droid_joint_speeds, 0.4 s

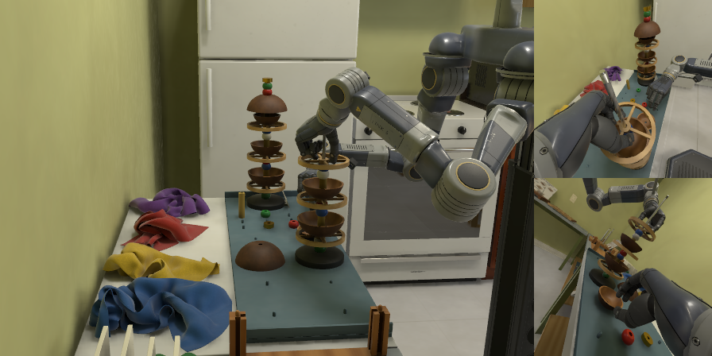R joints 74 25 -71 84 95 -78 -83, 444 -135 75, 17 56 -81, 25 77 59, 16, tips 15 32 124, 24 62 126, 6 62 125, -10 40 66, -22 39 60. L joints 38 66 -58 94 86 -82 11, 470 54 269, -30 -31 -90, -71 70 0, 19, tips 15 -23 125, 16 -71 125, 6 -43 73, -10 -41 65, -22 -40 58. Torso joints 622. Base. Camera 747 1347 601, -11 -95 -28, -99 11 1

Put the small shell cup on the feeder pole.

[-0.06, -0.07, -0.01, -0.10, -0.04, 0.07, -0.11, 0.84, 0.000, 0.000, 0.000, 0.000, 0.000, 0.000, 0.000, 0.000, 0.000, 0.000, 0.000, 0.000, 0.000, 0.000, 0.000, -0.04, 0.11, 0.09, -0.05, 0.08, -0.08, 0.04, 0.80, 0.000, 0.000, 0.000, 0.000, 0.000, 0.000, 0.000, 0.000, 0.000, 0.000, 0.002, 0.002, 0.001, 0.003, 0.003, 0.000, 0.000, 0.000, 0.000]
